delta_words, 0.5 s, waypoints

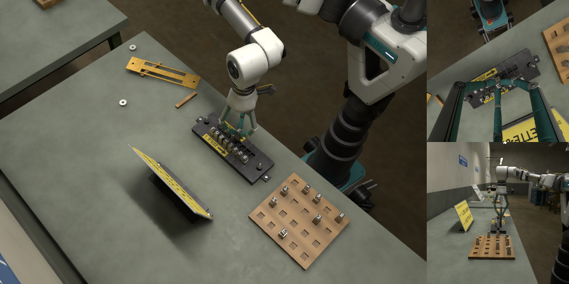R 79 996 644, 0 100 0, -28 0 -96, 12, tips 0 -12 199, 11 6 199, -11 6 200. Base. Camera 1090, 0 85 52, 100 0 0

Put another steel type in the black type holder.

R down 16 tipaway 0 close 12t500506498i492496497m509494496 B500500500
